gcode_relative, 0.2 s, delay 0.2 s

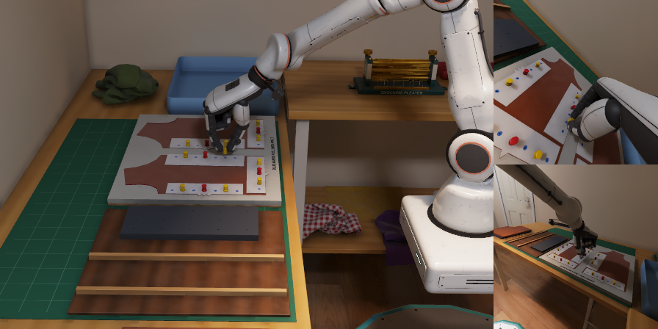R 618 -240 55, 4 -12 -99, 100 0 4, 0, tips 21 52 176, 23 79 178, 9 64 89, -15 61 80, -31 59 72. Base. Camera 562 1293 785, 0 -89 -46, -100 0 1

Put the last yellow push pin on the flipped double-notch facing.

G91 G1 X-0.3 Y-0.3 Z-1.0
